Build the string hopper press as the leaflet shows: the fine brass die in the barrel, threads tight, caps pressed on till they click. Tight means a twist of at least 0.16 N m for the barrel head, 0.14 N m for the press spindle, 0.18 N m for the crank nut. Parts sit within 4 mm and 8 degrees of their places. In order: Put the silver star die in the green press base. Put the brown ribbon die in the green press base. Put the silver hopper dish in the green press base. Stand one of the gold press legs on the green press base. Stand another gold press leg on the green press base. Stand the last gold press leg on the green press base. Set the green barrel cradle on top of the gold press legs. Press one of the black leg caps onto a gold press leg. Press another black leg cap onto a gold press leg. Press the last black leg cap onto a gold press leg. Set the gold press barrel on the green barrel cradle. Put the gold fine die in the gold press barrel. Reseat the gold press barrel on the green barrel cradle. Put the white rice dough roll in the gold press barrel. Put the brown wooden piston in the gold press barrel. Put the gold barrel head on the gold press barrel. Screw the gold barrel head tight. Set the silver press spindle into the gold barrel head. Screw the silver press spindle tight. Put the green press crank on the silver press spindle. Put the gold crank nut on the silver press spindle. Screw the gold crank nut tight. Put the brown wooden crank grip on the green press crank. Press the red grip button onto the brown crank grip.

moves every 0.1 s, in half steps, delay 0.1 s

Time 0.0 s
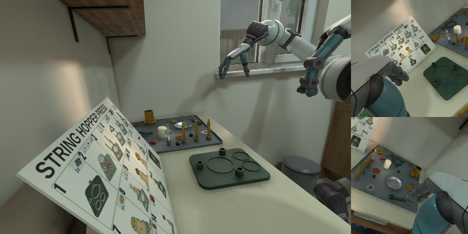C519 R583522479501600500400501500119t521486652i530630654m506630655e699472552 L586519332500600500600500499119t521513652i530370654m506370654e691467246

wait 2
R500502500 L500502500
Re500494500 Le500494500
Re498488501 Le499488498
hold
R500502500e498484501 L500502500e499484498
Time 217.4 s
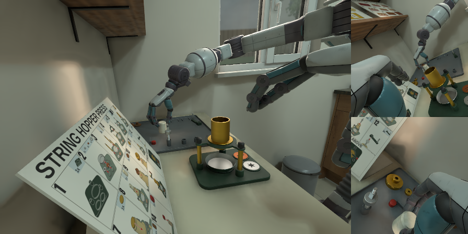C519 R479566431500600500409500459035t522529653i534584654m509585655e592481508 L549532311473590535554544428119t521514652i530370654m506370654e644442197

R529410464500494500500t500507499i500497500
R534404457500494500500m500497499e508460509
R543414446500494500500m500496499
R554430431500494497500i499496499
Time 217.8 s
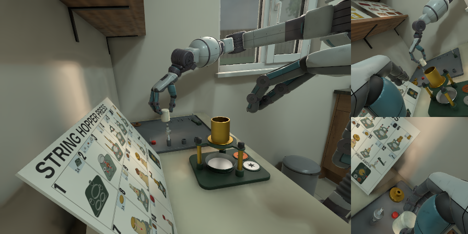C519 R486547422499600500410499456034t522530653i534584655m509585655e594474510 L549531311473590535554544428119t521514652i530370654m506370654e644442197

R563450421500494497500
R565460416e491482492
R568466414500496500500e485482489
R568466414500494500500e481484485
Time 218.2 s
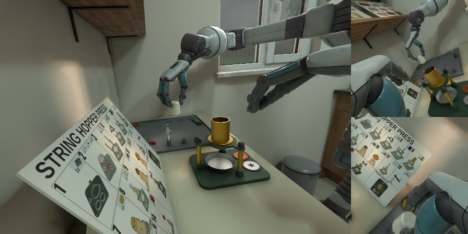C519 R500537405499600500412500453033t522530653i533583654m509584654e593470509 L549531311473590535554544428119t521514652i530370654m506370654e644442197

R570472412500492497500e476488479
R567464412e473484476
R568470414502494499500e468486472
R570474412500494500500e465488469
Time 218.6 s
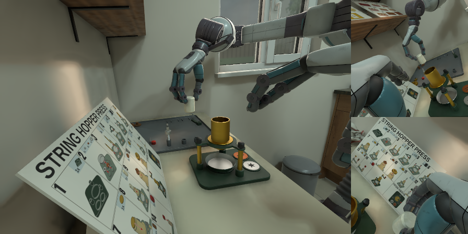C519 R514531387500600501414500449033t522530653i533583654m509584654e587468504 L549532311473590535554544428119t521514652i530370654m506370654e644442197

R565476416500494500500e464486465
R560480423e464486462
R554492431500496497500
R546500441499496498500
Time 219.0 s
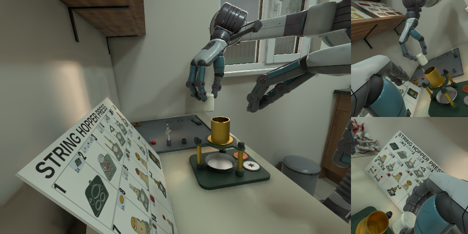C519 R527527371500600501415500447033t522530653i533583654m509584654e580465497 L549532311473590535554544428119t521514652i530370654m506370654e644442197

R536510456499496498500
R522520473
R509522489500498500500
R503512497
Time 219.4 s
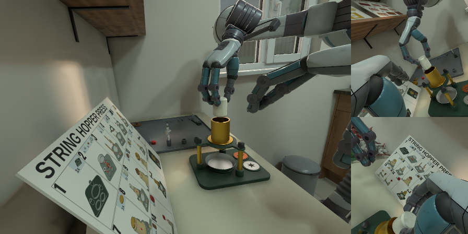C519 R532531364500600501417500445032t522530653i533583654m509584654e576468493 L549532310473590535554544428119t521514652i530370654m506370654e644442197

hold
hold
hold
R500502500
R498504504499500498500
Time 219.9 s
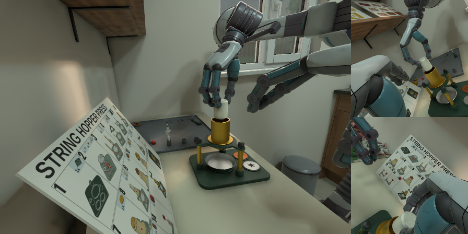C519 R533531364500600501417500445032t522530653i533583654m509584654e576468493 L549532311473590535554544429119t521514652i530370654m506370654e644442197

R498506504
hold
R500504500
R500506500
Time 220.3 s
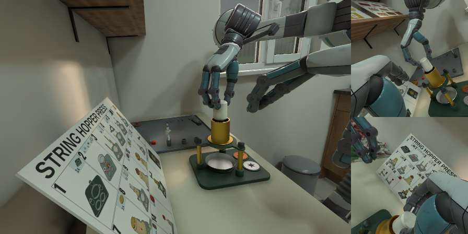C519 R532532365500600500417500445032t522530653i533583654m509584654e577469493 L549531311473590535554544428119t521514652i530370654m506370654e644442197

R500510500
R500510500e497498497
R500510500
R500510500
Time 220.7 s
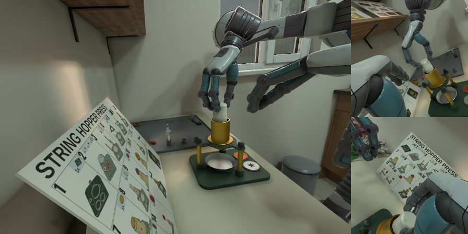C519 R532534365500600500417500445032t522530653i533583654m509584654e576469493 L549532311473590535554544428119t521514652i530370654m506370654e644442197

R500510500
R500512500
R500512500
R500510500
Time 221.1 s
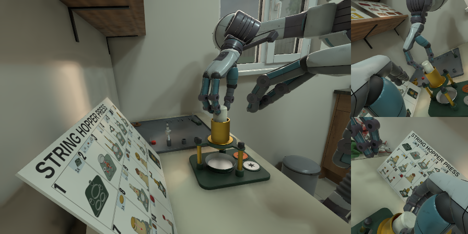C519 R532537365501600500417501445032t522530653i533583654m509584654e576471493 L549531311473590535554544428119t521514652i530370654m506370654e644442197

R500510500
R500510500
R502510499
R502510499
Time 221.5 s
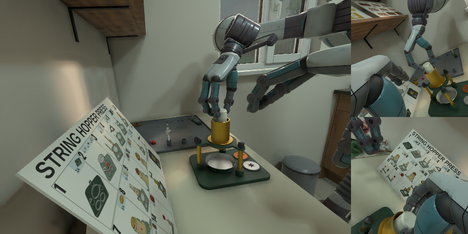C519 R532539365501600500417500445032t522530653i533583654m509584654e576472493 L549532311473590535554544428119t521514652i530370654m506370654e644442197

R501512502
R500512500
R500508500
hold
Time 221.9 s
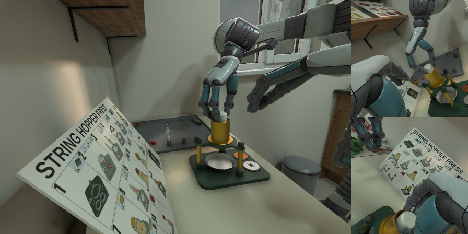C519 R532541365501600500417500445032t522530653i533583654m509584654e576473493 L549532311473590535554544428119t521514652i530370654m506370654e644442197

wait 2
R500500500t500503500i500499500m500498500
Rt499500500i500499500m500499500
Rt500499500i500501500m500501500
hold
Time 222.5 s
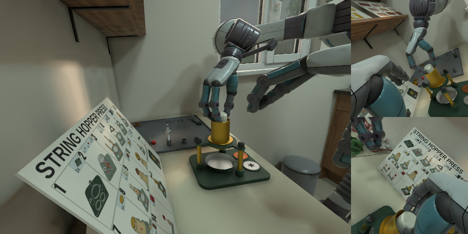C519 R532542365500600500417500445034t521529653i534583655m509584655e576473493 L549532311473590535554544428119t521514652i530370654m506370654e644442197

Rt500499500i500502500m500502500
Ri500502500
Rt500497500i500506500m500505500
Rt500498500
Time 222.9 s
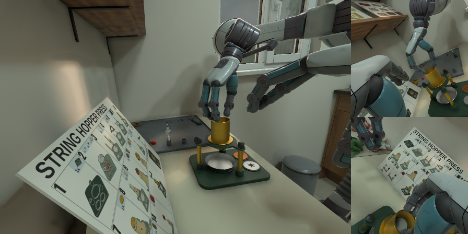C519 R532541365500600500417500445037t521528653i534585655m509586655e576473493 L549532311473590535554544428119t521514652i530370654m506370654e644442197

hold
hold
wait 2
R500496500
R500492500
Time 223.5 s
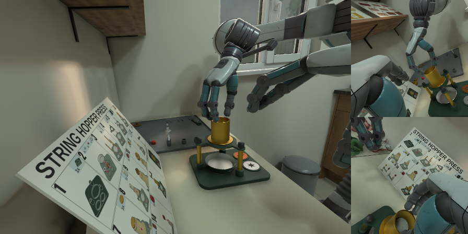C519 R532541365500600500417500445043t521527653i534590655m509590655e576473493 L549532311473590535554544428119t521514652i530370654m506370654e644442197

R500486500
R500482500
R500484500
hold
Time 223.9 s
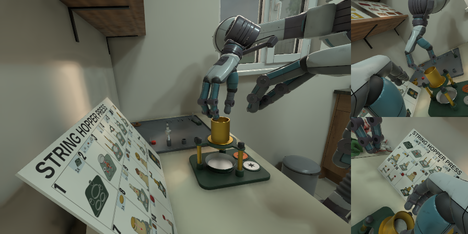C519 R532538365500600500417500445043t521527653i534590655m509590655e576472493 L549532311473590535554544428119t521514652i530370654m506370654e644442197

hold
hold
Rt500498501i500502501m500499499
Rt500490502i498512503m499489493
Rt500476502i495526502m498470472
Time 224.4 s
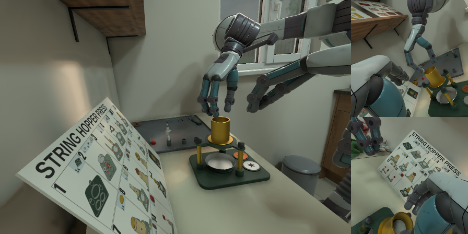C519 R532538365500600500417500445046t521524654i533594656m509587653e576472493 L549532311473590535554544428119t521514652i530370654m506370654e644442197

Rt500468499i493532498m499469455
Rt501473498i492525496m499478451
Rt500481496i494515496
Ri495507498m501499485
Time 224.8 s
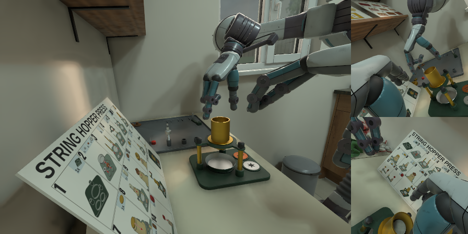C519 R532538365500600500417500445080t522490653i524627654m508555599e576472493 L549532311473590535554544428119t521514652i530370654m506370654e644442197

Rt500496499m501500494
hold
R497498505t500506502i499498501
R485494519500504500500t500511501i500496501e509488511
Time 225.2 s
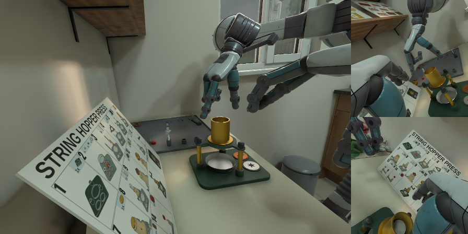C519 R532538365500600500417500445084t521487652i522628653m509555594e576472493 L549532311473590535554544429119t521514652i530370654m506370654e644442197

R471490536500508500500t500513501i500492501
R458488553500510500500t500511500i500490501
R448490565500512500500t500509500i500490501
R436494575500516500500t500510500i500490500e532494533
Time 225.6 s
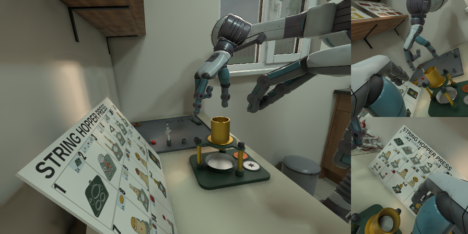C519 R524536375501600500413501450063t522502653i522617655m509555593e581470499 L549532310473590535554544429119t521514652i530370654m506370654e644442197

R431504585500516500500t500510499i500490500e533496532
R426516589500518500500t500510494i499490499e532504530
R428526587500518500500t501511487i500490493e527512524
R428530587501518502500t502510484i501489488e523512520
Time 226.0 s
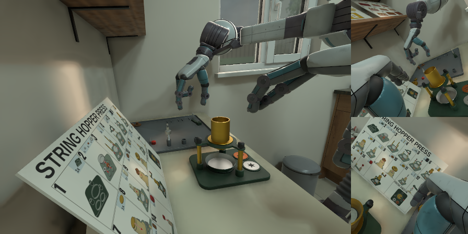C519 R509539393501600500408501462042t522516648i521603653m509555593e587471505 L549532311473590535554544429119t521514652i530370654m506370654e644442197

R429530586501518502500t502505489i503490483e520512517
R429532586501518502500t501504491i501497492e515512514
R429532586501518502500i501497492e512512511
R429532586501518502500e508512506
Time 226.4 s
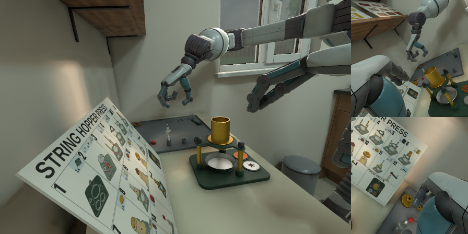C519 R494546411501600500404502474031t524523634i524594639m509555593e590473507 L549532311473590535554544429119t521514652i530370654m506370654e644442197

R428526587500518503500t501500499e505510503
R430534588501518502500e501512502
R430534588501518502500e496512498
R428530587501516502500t499500500e492512494
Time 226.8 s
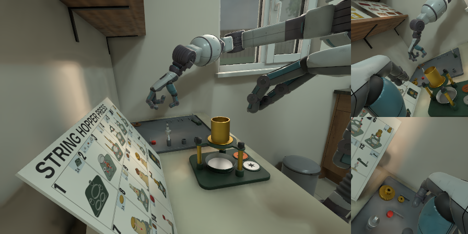C519 R479552429501600500401501486030t525523633i524592635m509555593e591475507 L549532311473590535554544429119t521514652i530370654m506370654e644442197

R426530586500516503500t499500500e488512489
R428530585500518503500
R431534585501518502500
R431534585501518502500
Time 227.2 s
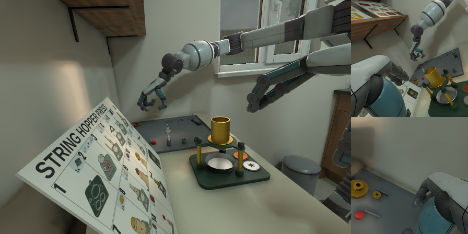C519 R464559447502600500400502499030t524524633i524592635m509555593e588478505 L549532311473590535554544428119t521514652i530370654m506370654e644442197

R428532585501518502500e473516473
R428534585501518502500e468516467
R428532585503518503500e466518461
R428534585503518503500e463524455
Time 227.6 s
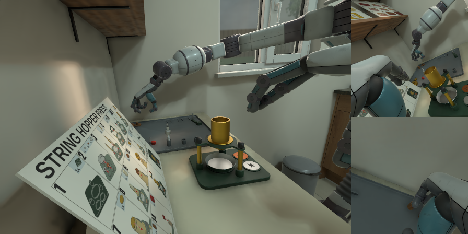C519 R450566465502600500401502512030t524524633i524592635m509555593e581482498 L549532311473590535554544428119t521514652i530370654m506370654e644442197

R431532582503518503500e457526448
R438538575501516502500e457532442
R443538563501514502500e457534436
R457544548503512503500
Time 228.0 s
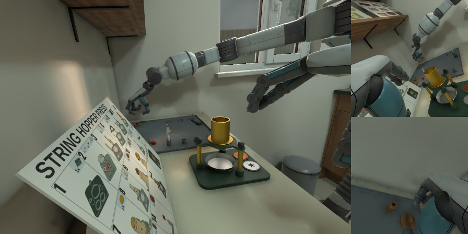C519 R436573481502600499403502523030t524524633i524592635m509555593e572488485 L549531311473590535554544428119t521514652i530370654m506370654e644442197

R470548532503510503500
R483544517503508503500
R493536504
R497520500
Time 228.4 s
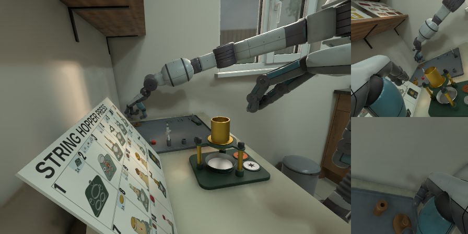C519 R432582486501600500404501528030t524524633i524592635m509555593e567495477 L549532311473590535554544428119t521514652i530370654m506370654e644442197

hold
R500500500
hold
hold
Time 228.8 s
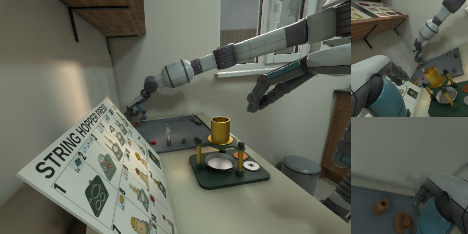C519 R432582486500600500404500528030t524524633i524592635m509555593e567496476 L549532311473590535554544428119t521514652i530370654m506370654e644442197

hold
R499502498
R500506497500502500500
R500508494
R499510496
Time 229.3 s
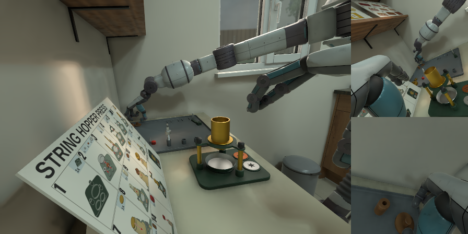C519 R432583485500600501404500529030t524524633i524592635m509555593e567496476 L549532311473590535554544428119t521514652i530370654m506370654e644442197

R500510497
R500510500
R500510500
R499510498
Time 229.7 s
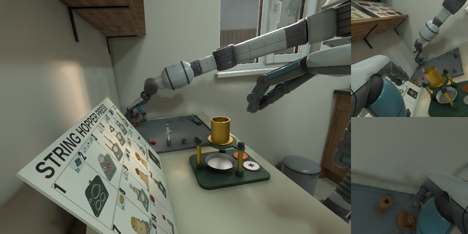C519 R432585485501600500404500529030t524524633i524592635m509555593e567497475 L549531311473590535554544428119t521514652i530370654m506370654e644442197

R499510498
R499510498
R500510500
R501512502
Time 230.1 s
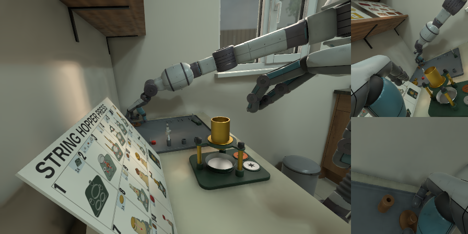C519 R432588485501600500404500529030t524524633i524592635m509555593e566499473 L549532311473590535554544428119t521514652i530370654m506370654e644442197

R501510502
R500512500
R500512500
R500512500
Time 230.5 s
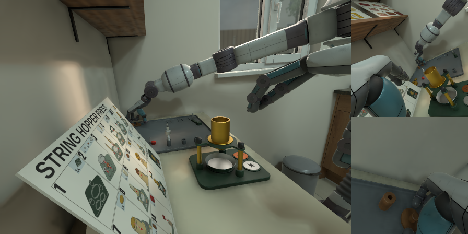C519 R432590485501600500404500529030t524524633i524592635m509555593e566500472 L549531311473590535554544428119t521514652i530370654m506370654e644442197

R500510500
R499510498
R500500500i500501501
hold
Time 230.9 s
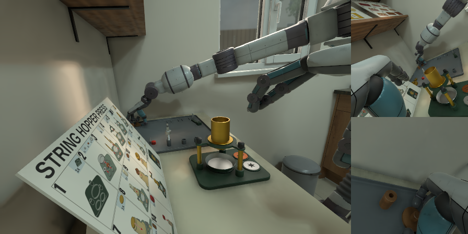C519 R432591485500600500404500529030t524523633i525592634m509555593e566501471 L549532310473590535554544428119t521514652i530370654m506370654e644442197

hold
hold
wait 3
R499500498t500504500i500497500
R497498500499500498500t500505500i500495500
